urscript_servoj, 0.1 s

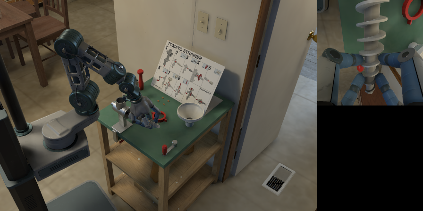R joints -10 57 -13 147 -7 26 -12, 451 -158 945, 31 -17 -94, 81 -47 35, 38, tips 0 -31 156, 32 0 156, 0 27 157, -27 0 156. Torso joints 587. Base. Camera -182 -1087 2031, 45 61 -66, 81 -59 0
servoj([-0.1793, 0.9932, -0.2260, 2.5671, -0.1173, 0.4533, -0.2153])
rq_move(194)
set_thumb([0.000, -0.031, 0.156])
set_index([0.032, 0.000, 0.156])
set_middle([0.000, 0.027, 0.157])
set_ring([-0.027, 0.000, 0.156])
set_torso([0.587])
set_base([0.000, 0.000, 0.0000])

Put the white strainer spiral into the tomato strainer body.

servoj([-0.1942, 1.0786, -0.1170, 2.5193, -0.2017, 0.4983, -0.2217])
rq_move(217)
set_thumb([0.000, -0.005, 0.143])
set_index([-0.010, 0.002, 0.130])
set_middle([-0.002, -0.013, 0.130])
set_ring([0.013, 0.002, 0.130])
set_base([0.000, 0.000, -0.0004])
